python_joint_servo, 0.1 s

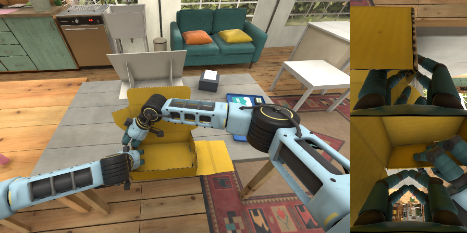R joints 77 9 -91 77 -95 51 72, 501 137 893, 11 54 -84, -99 13 -4, 0, tips 18 -6 130, 19 7 131, -19 6 131, -19 -7 131. L joints 51 47 -84 123 -162 77 171, 465 127 832, 61 -1 -79, 2 100 0, 5, tips 19 12 129, 19 -9 129, -19 -9 129, -19 12 129. Torso joints 690. Base. Head -6 46. Camera 134 -7 1392, 69 -7 -72, -10 -99 0
right.servo_j([1.343, 0.163, -1.591, 1.341, -1.651, 0.893, 1.264])
right.gripper.move(0.000)
right.move_thumb(0.018, -0.006, 0.130)
right.move_index(0.019, 0.007, 0.131)
right.move_middle(-0.019, 0.006, 0.131)
right.move_ring(-0.019, -0.007, 0.131)
left.servo_j([0.892, 0.818, -1.474, 2.144, -2.827, 1.342, 2.988])
left.gripper.move(0.005)
left.move_thumb(0.019, 0.012, 0.129)
left.move_index(0.019, -0.009, 0.129)
left.move_middle(-0.019, -0.009, 0.129)
left.move_ring(-0.019, 0.012, 0.129)
torso.move(0.690)
base.move(0.000, 0.000, 0.000)
head.move(-0.101, 0.800)

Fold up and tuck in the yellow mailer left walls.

right.servo_j([1.334, 0.160, -1.597, 1.335, -1.656, 0.884, 1.261])
right.move_thumb(0.018, -0.003, 0.130)
right.move_index(0.019, 0.003, 0.129)
right.move_middle(-0.019, 0.001, 0.128)
right.move_ring(-0.019, -0.003, 0.128)
left.servo_j([0.892, 0.818, -1.475, 2.143, -2.827, 1.341, 2.986])
left.gripper.move(0.000)
left.move_thumb(0.019, 0.008, 0.127)
left.move_index(0.019, 0.001, 0.125)
left.move_middle(-0.019, 0.004, 0.123)
left.move_ring(-0.019, -0.002, 0.123)
